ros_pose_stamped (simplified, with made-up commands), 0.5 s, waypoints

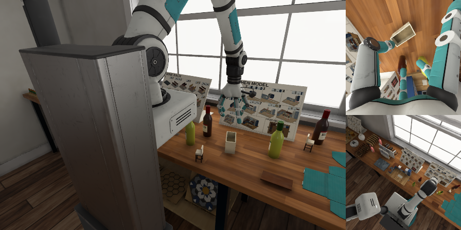R 533 -91 207, 0 1 -100, -33 94 1, 71, tips 0 -43 147, 109 -35 133, 25 35 147, -26 35 147, -112 -36 130. Base. Camera -280 -352 614, 71 54 -45, 58 -81 -6
pose: {position: {x: 0.5326, y: -0.0905, z: 0.2072}, orientation: {x: -0.167, y: 0.986, z: 0.003, w: 0.003}}
gripper: {position: 0.0706}
thumb: {thumb_x: 0.0000, thumb_y: -0.0434, thumb_z: 0.1470}
index: {index_x: 0.1091, index_y: -0.0352, index_z: 0.1326}
middle: {middle_x: 0.0254, middle_y: 0.0348, middle_z: 0.1465}
ring: {ring_x: -0.0256, ring_y: 0.0352, ring_z: 0.1469}
little: {little_x: -0.1120, little_y: -0.0364, little_z: 0.1300}
base: {forward: 0.0000, left: 0.0000, turn_left: 0.000}

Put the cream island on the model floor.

pose: {position: {x: 0.5308, y: -0.0994, z: 0.1024}, orientation: {x: -0.153, y: 0.988, z: 0.003, w: 0.002}}
gripper: {position: 0.0704}
thumb: {thumb_x: 0.0000, thumb_y: -0.0434, thumb_z: 0.1469}
index: {index_x: 0.1128, index_y: -0.0363, index_z: 0.1290}
middle: {middle_x: 0.0249, middle_y: 0.0344, middle_z: 0.1464}
ring: {ring_x: -0.0257, ring_y: 0.0352, ring_z: 0.1469}
little: {little_x: -0.1137, little_y: -0.0373, little_z: 0.1281}
